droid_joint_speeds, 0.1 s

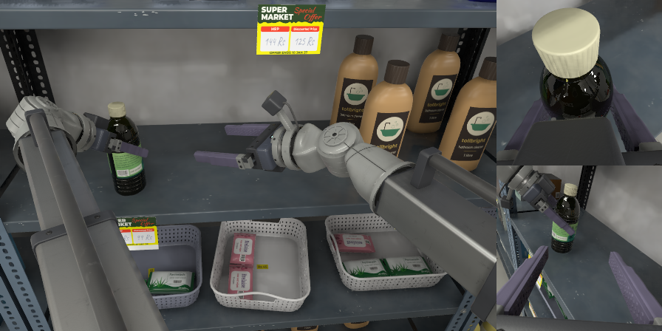R joints -21 101 124 56 -32 112, 782 229 177, 63 72 -29, 77 -62 12, 80. L joints 26 187 187 46 -65 -68, 907 414 97, 67 -40 -63, -51 -86 0, 63. Torso joints 909. Camera 188 246 531, 82 -10 -56, -11 -99 2

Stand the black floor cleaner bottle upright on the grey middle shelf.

[0.00, -0.003, -0.003, 0.05, 0.01, -0.04, 0.00, 0.00, -0.004, -0.004, 0.02, 0.01, -0.01, 0.29, 0.012]
